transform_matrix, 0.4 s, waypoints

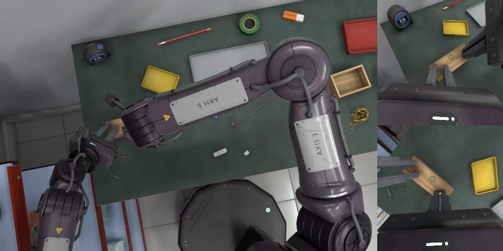R 528 -191 74, 19 1 -98, 7 -100 0, 5. L 585 -130 75, 11 -64 -76, -99 -17 0, 14. Camera 355 -185 950, 7 -8 -99, -83 -56 -1
right matrix: 0.979 0.070 0.191 0.528 0.069 -0.998 0.014 -0.191 0.191 0.000 -0.982 0.074; gripper: 0.005
left matrix: 0.126 -0.986 0.108 0.585 -0.746 -0.166 -0.644 -0.130 0.653 0.000 -0.757 0.075; gripper: 0.014

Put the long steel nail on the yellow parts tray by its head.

right matrix: 0.979 0.070 0.193 0.529 0.068 -0.998 0.015 -0.192 0.193 -0.001 -0.981 0.097
left matrix: 0.130 -0.986 0.100 0.583 -0.757 -0.164 -0.632 -0.130 0.640 0.007 -0.768 0.065
